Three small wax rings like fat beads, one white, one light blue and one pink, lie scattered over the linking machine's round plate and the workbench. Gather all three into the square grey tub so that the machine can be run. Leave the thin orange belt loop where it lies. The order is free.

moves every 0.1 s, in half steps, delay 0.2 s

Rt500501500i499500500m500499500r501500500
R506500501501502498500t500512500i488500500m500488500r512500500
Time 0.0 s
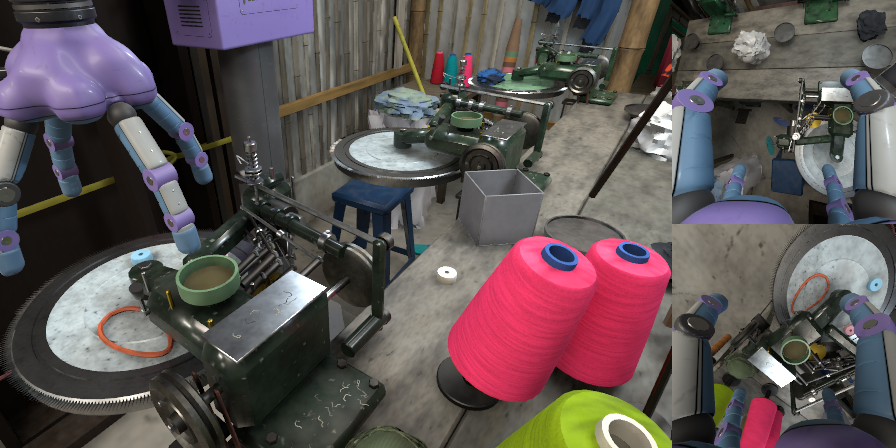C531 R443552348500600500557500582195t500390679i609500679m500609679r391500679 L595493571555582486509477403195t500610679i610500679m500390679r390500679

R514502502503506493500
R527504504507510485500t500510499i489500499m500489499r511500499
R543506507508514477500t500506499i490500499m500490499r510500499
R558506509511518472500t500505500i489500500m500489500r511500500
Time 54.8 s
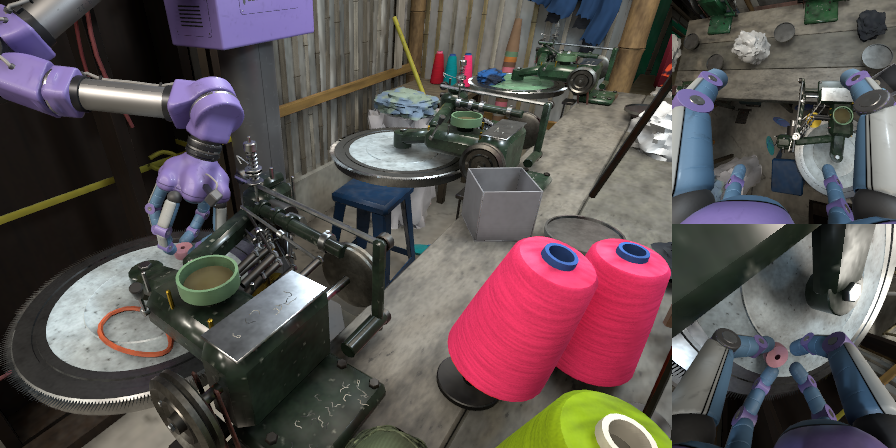C531 R423609416464591479409470528033t500469677i521500673m500521673r472506676 L595493571555582486509477403195t500610679i610500679m500390679r390500679

Rt500509497m500498500r510490496
Ri498500500r509497497
Rt500492504i513500507m500513507r489502506
hold
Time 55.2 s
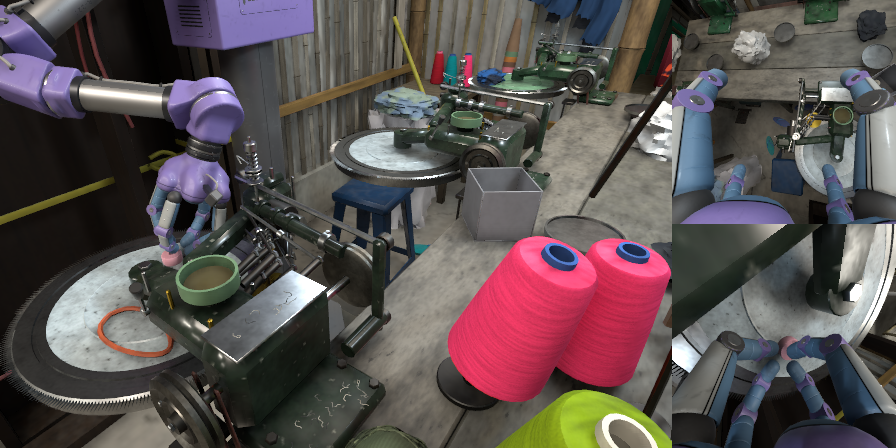C531 R423609416464591478409470528022t500477674i519500672m500519672r481497673 L595493571555582486509477403195t500610679i610500679m500390679r390500679

Ri511500505r488501505
Rt500498501
Rt500498500i503500500m500503500r496500500
R498498499t500486500i515500500m500514500r485500500
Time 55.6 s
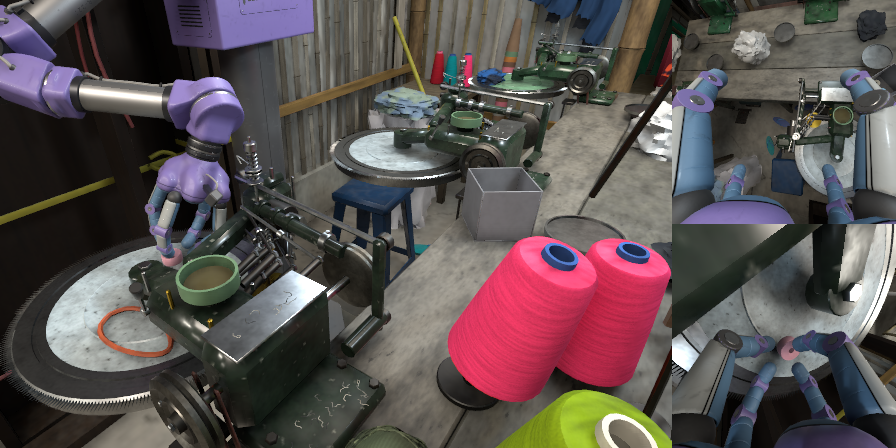C531 R423609416464591478409470528043t500468679i531500679m500531679r469500679 L595493571555582486509477403195t500610679i610500679m500390679r390500679

R496494498t500484500i517500500m500517500r483500500
R495494496499502502500t500487500
R492494494498504504500
R488494492498506504500
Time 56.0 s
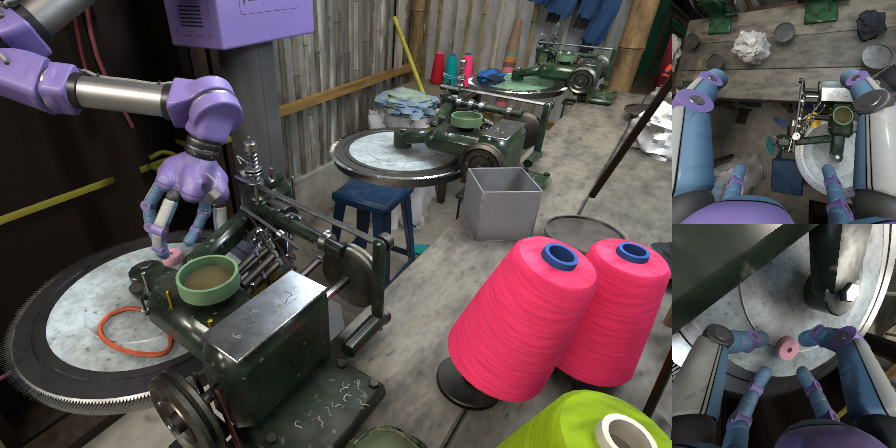C531 R423608415463590478409470529073t500454679i546500679m500546679r454500679 L595493571555582486509477403195t500610679i610500679m500390679r390500679

R485496491498506504500
R484498488497506505500
R483498485497506505500
R482500487497506505500
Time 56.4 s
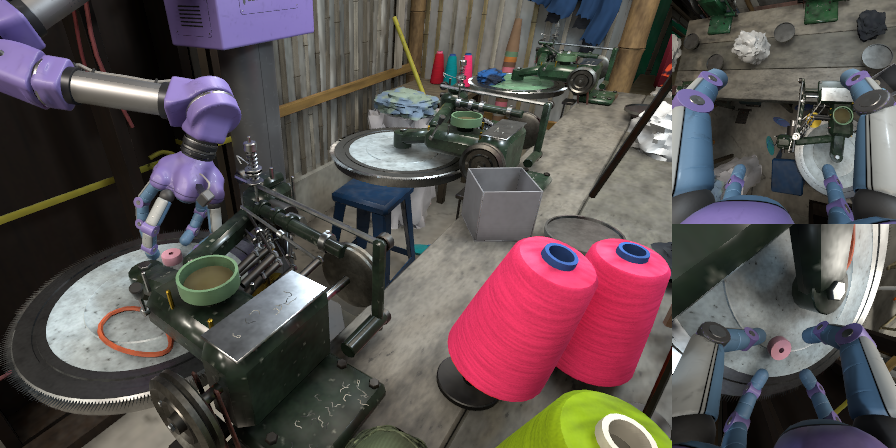C531 R420607413460589478411468533077t500452679i548500679m500548679r452500679 L595493571555582486509477403195t500610679i610500679m500390679r390500679

R484502488497506505500
R486502491498506504500
R490502493498504504500
hold
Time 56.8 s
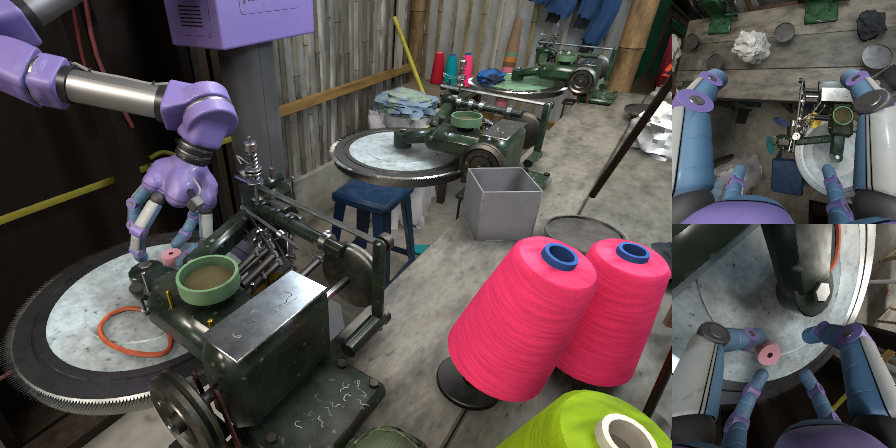C531 R416607411456587479414465538077t500452679i548500679m500548679r451500679 L595493571555582486509477403195t500610679i610500679m500390679r390500679

R498502499
hold
hold
Rt500501501i498500500m500498500r502500500
R500502500t500511501i488500500m500488500r512500500
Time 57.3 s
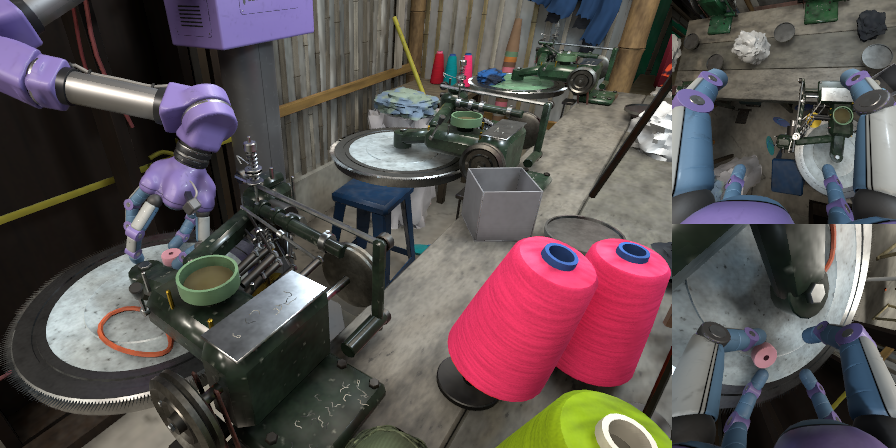C531 R415608410455587479415465538076t500453678i548500679m500548679r452500679 L595493571555582486509477403195t500610679i610500679m500390679r390500679

R500504500
R498504499t500512500i488500500m500488500r512500500
Rt500504499i496500499m500496499r504500499
R500502500t500506497i492500496m500492496r509500496
Rt500509495i488500494m500488494r515498493
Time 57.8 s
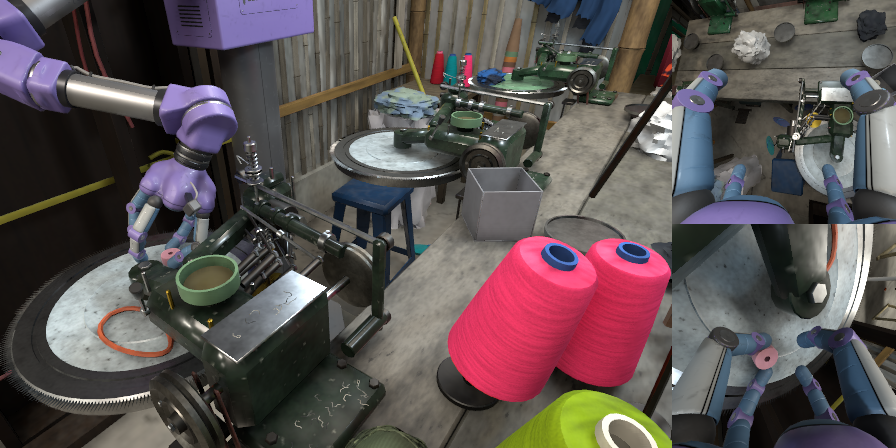C531 R415608410455587479415465538053t500464680i536500679m500536679r462501679 L595493571555582486509477403195t500610679i610500679m500390679r390500679

R500502500t500510495i488500494m500487494r515498493
R500502500t500510496i491500497r514495495
Rm500495499r511492496
Rm500498500r510490497
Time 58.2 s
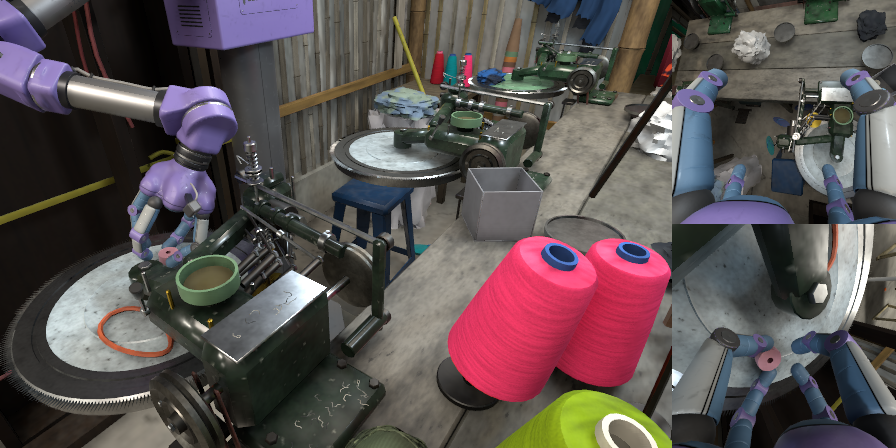C531 R415609410455586479415464538038t500467677i524500673m500524673r468505676 L595493571555582486509477403195t500610679i610500679m500390679r390500679

Rr510489496
hold
hold
Rt500509496i506500503m500506503
